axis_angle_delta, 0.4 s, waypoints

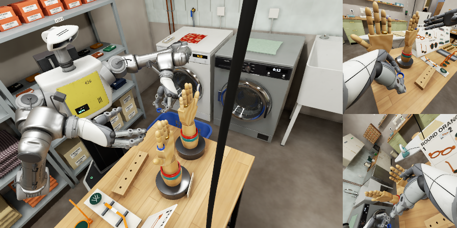R 658 -14 324, -10 95 -28, 95 0 -32, 104, tips 9 -10 133, 25 112 135, 7 113 135, -11 113 131. L 535 176 177, -3 -65 -76, -100 5 0, 9, tips 17 -33 122, 18 -68 123, 7 -47 73, -11 -45 65. Base. Camera 1120 -190 728, -62 45 -65, 67 74 -12

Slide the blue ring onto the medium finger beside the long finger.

right position: 0.1 -0.1 0.0
left position: 1.9 5.1 9.0; rotation: -0.89 0.42 -0.14 0.9; gripper: 0.0; thumb: 0.0 -0.4 -0.1; index: 0.1 0.5 -0.2; middle: 0.0 0.0 -0.3; ring: 0.0 -0.1 -0.2
base: 0.0 0.0 0.0
